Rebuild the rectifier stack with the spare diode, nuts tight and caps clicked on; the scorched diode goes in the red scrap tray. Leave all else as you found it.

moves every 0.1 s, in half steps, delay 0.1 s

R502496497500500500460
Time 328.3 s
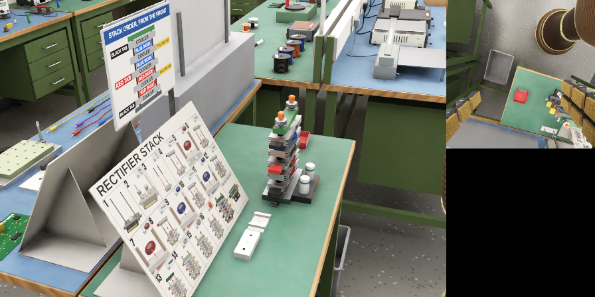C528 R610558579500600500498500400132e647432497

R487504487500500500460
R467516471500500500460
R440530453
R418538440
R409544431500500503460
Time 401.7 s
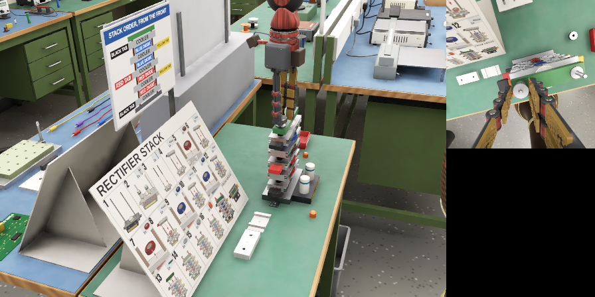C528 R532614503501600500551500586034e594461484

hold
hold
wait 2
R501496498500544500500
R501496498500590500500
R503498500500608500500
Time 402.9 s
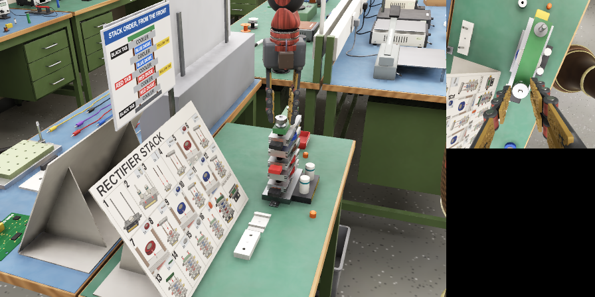C528 R532614504500600500600500490035e594461484

R503498500500608500500
R501498498500610500500
R501496498500610500500
R503496500500608500500
R503496500500608500500
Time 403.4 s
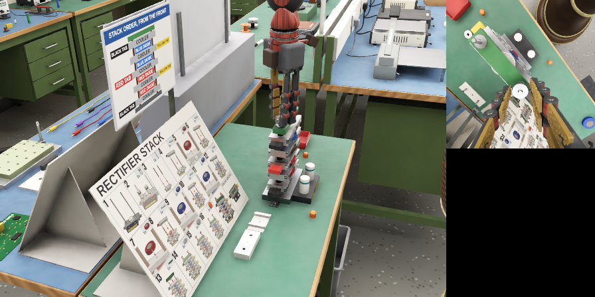C528 R532614504500600500545500411035e594462484

R503498500500610500500
R501498498500610500500
R501498498500608500500
R503496500500608500500
R503496500500608500500
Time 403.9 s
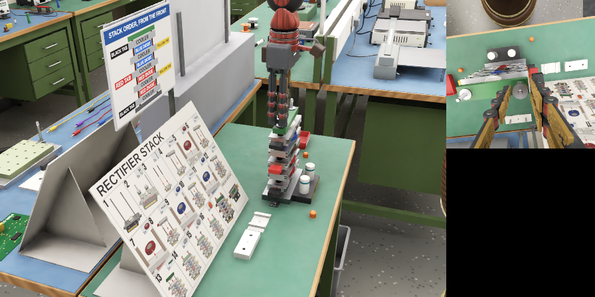C528 R531614504501600500440500420035e594462484

R503496500500610500500
R503496500502610501465
R503498500502608501500
R502498497500600500500
R502496497500564500500
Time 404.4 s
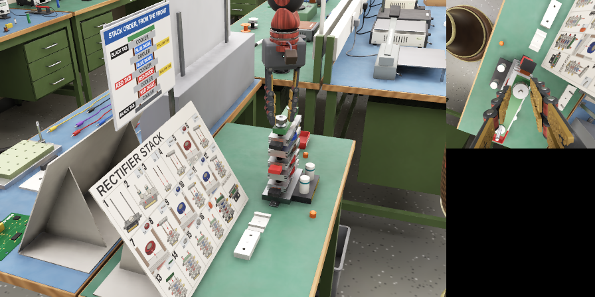C528 R532614504500600500400500498035e594461484

R501496498500518500500
R503496500500460500500
R503496500500414500500
R503496500500392500500
R503496500500390500500
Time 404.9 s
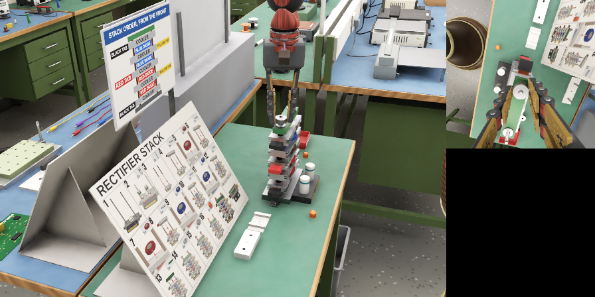C528 R532614504500600500401501485028e594462484

R503496500500392500500
R501496498500390500500
R501496498500390500500
R501494498500390500500
R501494498500392500500
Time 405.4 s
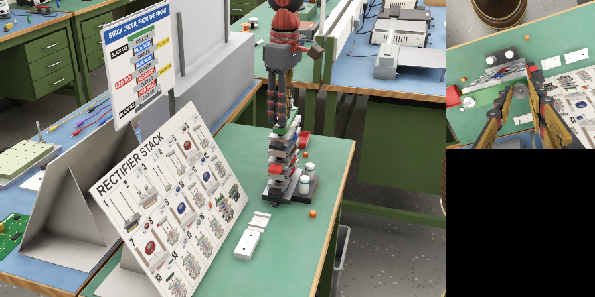C528 R532614504500600500460500408028e594461484

R501494498500392500500
R501494498500390500500
R501494498500390500500
R502494497500392500500
R502494497500392500500
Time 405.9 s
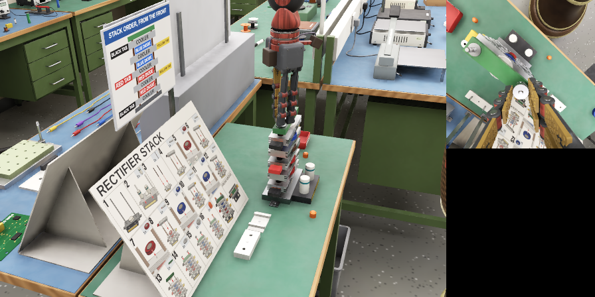C528 R532614504500600500557500418028e594461484

R502494497500390500500
R502494497500390500500
R502494497500390500500
R502496497500392500500
R502498497500392500500
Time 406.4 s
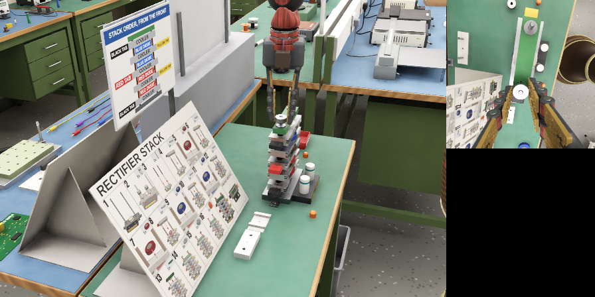C528 R532614504500600500600500504028e594461484

R502498497500390500500
R502496497500390500500
R504494498500398500500
R504492498500436500500
R504490498
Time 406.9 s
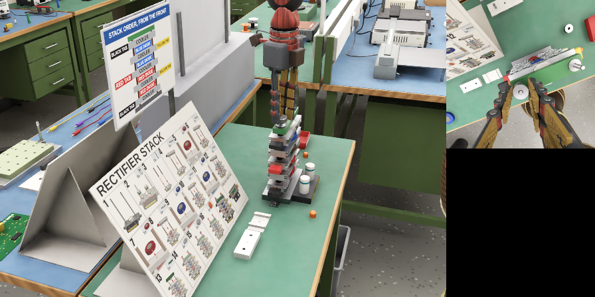C528 R531613504500600500554500584028e595461484

R504490498500496500500
hold
hold
hold
R504472498
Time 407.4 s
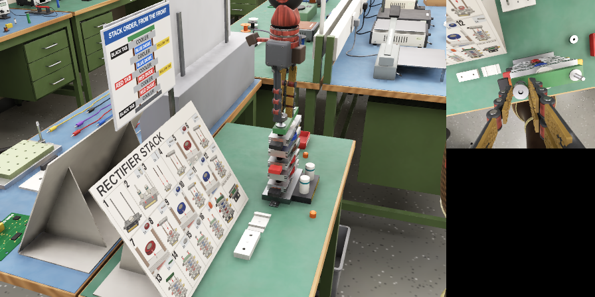C528 R531612504500600500550500586028e595460483

R501450498500502500500
R491452508500506500500
R475478521500510500500
R451514543498520499500
R429542561500532500500
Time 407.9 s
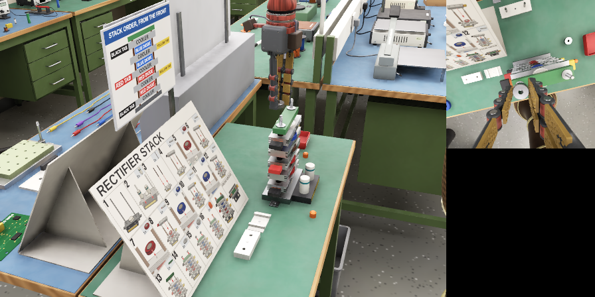C528 R526606508500600500558500582028e594460485

R422566569500536500500
R428580565502538501500
R438590556502538504500
R447596547503538505500
R457606538505538504500
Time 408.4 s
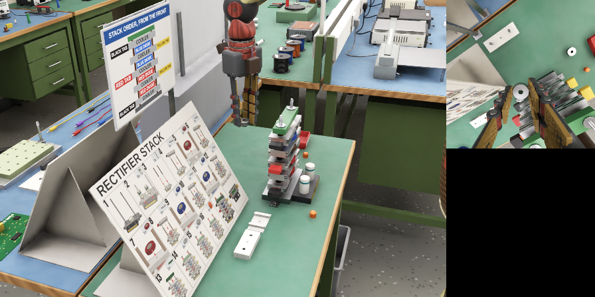C528 R507629524502600499582499557028e577485497

R465614531503538502500
R475622521502534504500
R484620513502526504500
R495604503502516504500
R500578500502506504515
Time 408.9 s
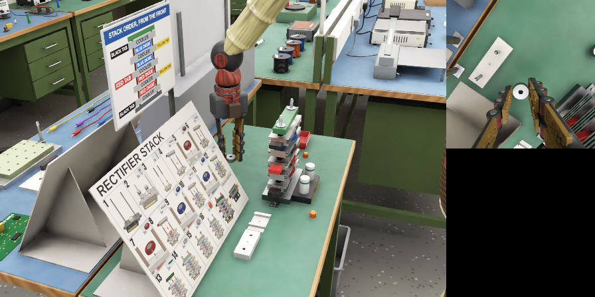C528 R501661530501600499594499534028e567513502

R501548498
R502526497
hold
R501500498
hold
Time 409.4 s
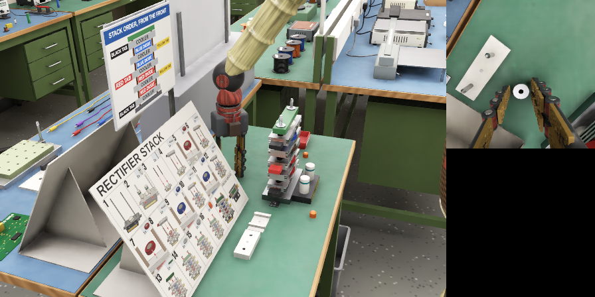C528 R501669530500600500594500533043e566520503

hold
hold
hold
R502464497
R502430497500500500503
R502394497500506500500
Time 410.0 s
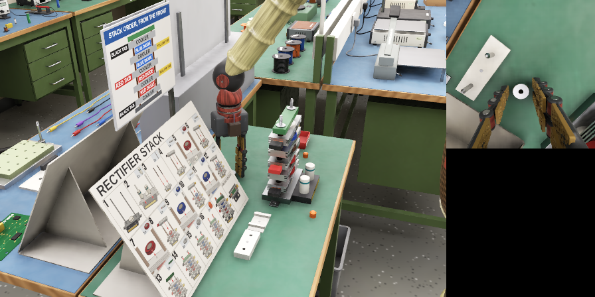C528 R501667530500600500594500534043e566518503

R512380494500514497500
R516368492501524498500
R524370489500534500500
R538374484498540499500
R555382480498540499500
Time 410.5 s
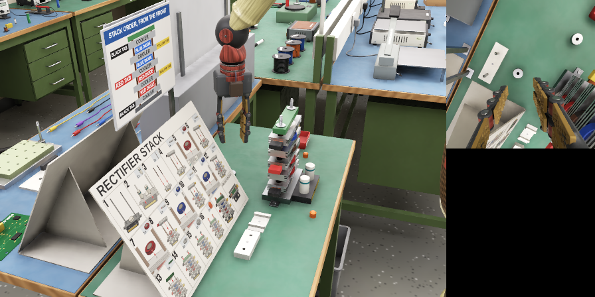C528 R505633528499600501599501514046e577486498

R575400470500540497500
R593420464500542497500
R605450458500542497500
R608478458498538499500
R585506468497528498500
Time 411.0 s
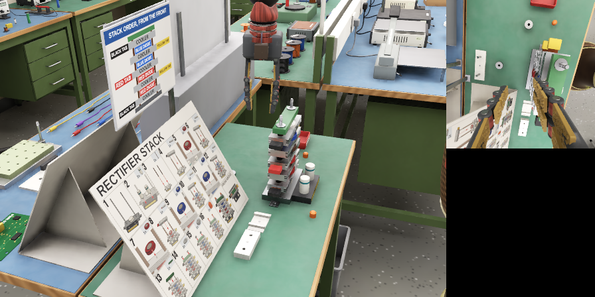C528 R524613521499600501598501480046e591466492

R552522480498518496460
R523532490500510497460
R508532496500504497460
R503518500
hold
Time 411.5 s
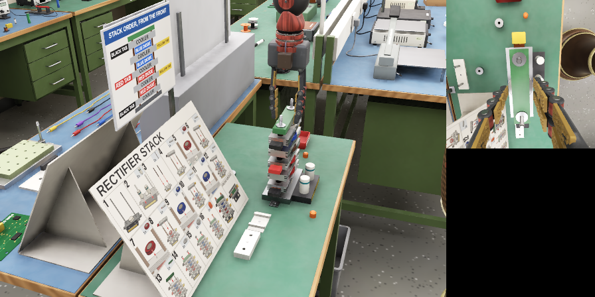C528 R536620517501600500594499465044e593466492

R507494498500500503460
R505494497500500503466
hold
Re481500505
hold
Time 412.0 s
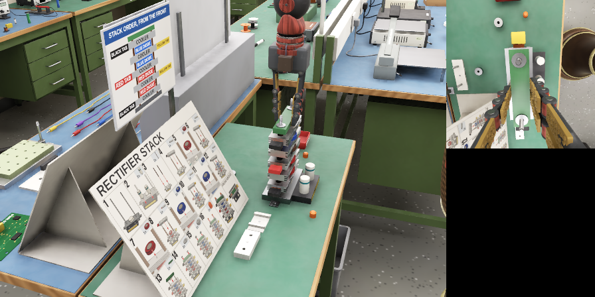C528 R537620517500600500594500465031e594465492

hold
hold
hold
R501494498500500500500
R501482498
R502458497
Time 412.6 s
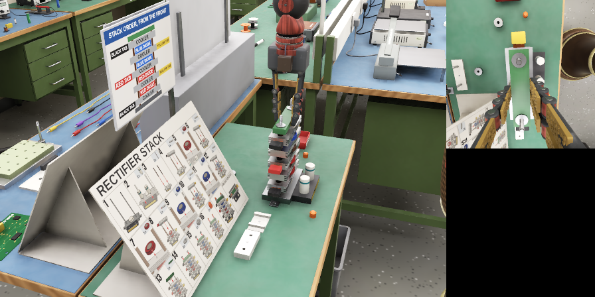C528 R536620517501600500594499465031e593465492

R502434497
R505422497
R504418498
R501426498
R509446505
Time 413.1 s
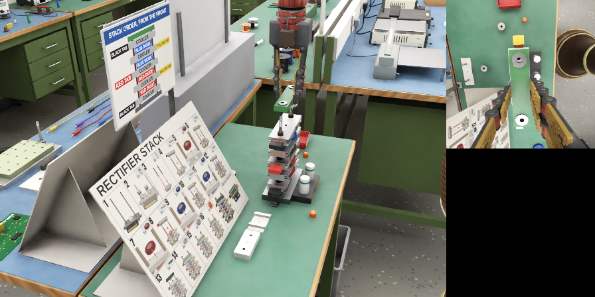C528 R537602516500600500594500465031e602454488

R525472517
R545492536
R567512551
R580530561
R581544562
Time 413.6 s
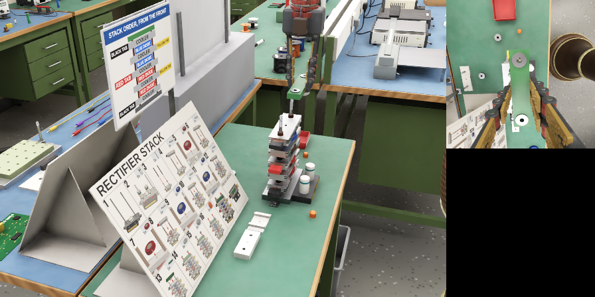C528 R549603527500600499594500465031e609452493

R575560557
R569572552
R560582543
R553590537
R545596530
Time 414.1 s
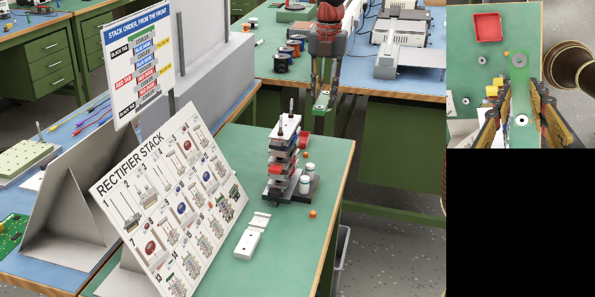C528 R566624541500600499594499465031e607463508

R537602524
R528606517
R520610511
R511602506
R507590501e464584533
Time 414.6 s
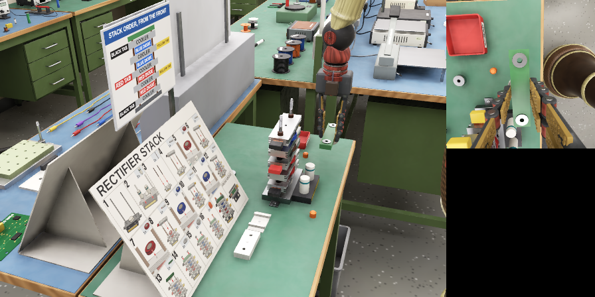C528 R573654546501600499594499465031e600485521

R503568500e470566525
R502544497
R502526497502500501514
R502514497
R501506498
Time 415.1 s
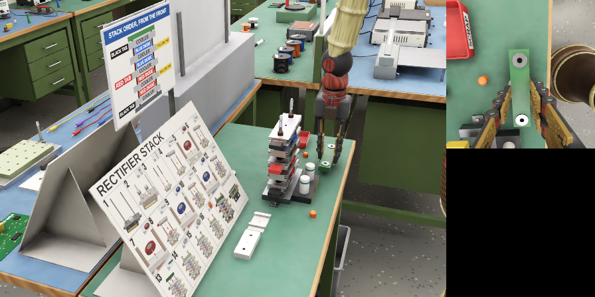C528 R573667546501600500594499465031e596496525

R498498499
hold
hold
hold
R504498498
